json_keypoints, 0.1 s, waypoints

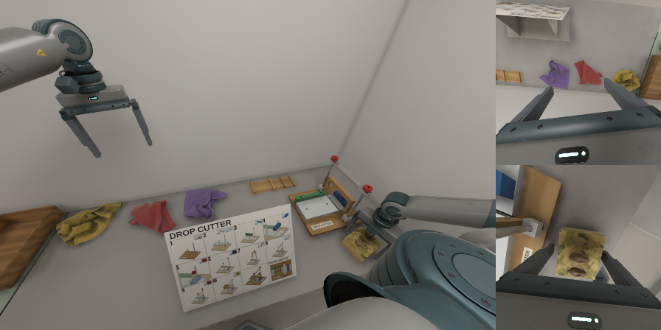R 196 -621 864, 0 0 -100, -100 -4 0, 119. L 682 99 1285, 0 0 -100, 0 100 0, 128. Base. Camera 130 -42 1568, 68 -35 -64, -46 -89 0
{"right": {"points": [195.4, -621.5, 983.8, 265.3, -618.7, 863.9, 126.1, -624.1, 863.6]}, "left": {"points": [682.3, 99.1, 1404.9, 682.0, 173.4, 1285.0, 682.1, 25.4, 1284.8]}, "base": [0.0, 0.0, 0.000]}

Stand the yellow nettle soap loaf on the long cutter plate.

{"right": {"points": [195.6, -621.6, 983.6, 249.8, -620.6, 863.7, 141.6, -623.1, 863.6]}, "left": {"points": [682.4, 99.1, 1404.9, 682.2, 173.2, 1285.0, 682.3, 25.2, 1284.8]}, "base": [-0.6, 0.2, 0.000]}
